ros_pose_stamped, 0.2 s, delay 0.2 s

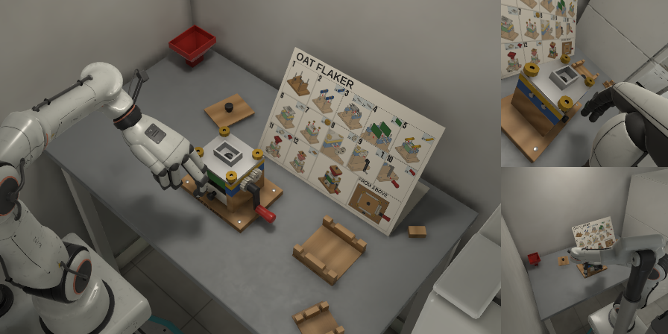R 410 15 964, 2 -4 -100, 22 -97 5, 107, tips 22 2 177, 34 131 178, 9 131 178, -14 57 94, -31 56 84. Base. Camera -110 -724 2101, 45 43 -78, 67 -74 -2
pose: {position: {x: 0.4097, y: 0.0146, z: 0.9641}, orientation: {x: 0.993, y: 0.112, z: 0.006, w: 0.022}}
gripper: {position: 0.1072}
thumb: {thumb_x: 0.0217, thumb_y: 0.0022, thumb_z: 0.1766}
index: {index_x: 0.0336, index_y: 0.1307, index_z: 0.1781}
middle: {middle_x: 0.0088, middle_y: 0.1308, middle_z: 0.1781}
ring: {ring_x: -0.0140, ring_y: 0.0574, ring_z: 0.0937}
little: {little_x: -0.0306, little_y: 0.0558, little_z: 0.0844}
base: {forward: 0.0000, left: 0.0000, turn_left: 0.000}

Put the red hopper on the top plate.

pose: {position: {x: 0.4187, y: 0.0233, z: 1.0227}, orientation: {x: 0.965, y: 0.257, z: 0.004, w: 0.055}}
gripper: {position: 0.1074}
thumb: {thumb_x: 0.0217, thumb_y: 0.0018, thumb_z: 0.1766}
index: {index_x: 0.0337, index_y: 0.1308, index_z: 0.1781}
middle: {middle_x: 0.0088, middle_y: 0.1310, middle_z: 0.1781}
ring: {ring_x: -0.0140, ring_y: 0.0574, ring_z: 0.0932}
little: {little_x: -0.0305, little_y: 0.0559, little_z: 0.0839}
base: {forward: 0.0000, left: 0.0001, turn_left: 0.000}
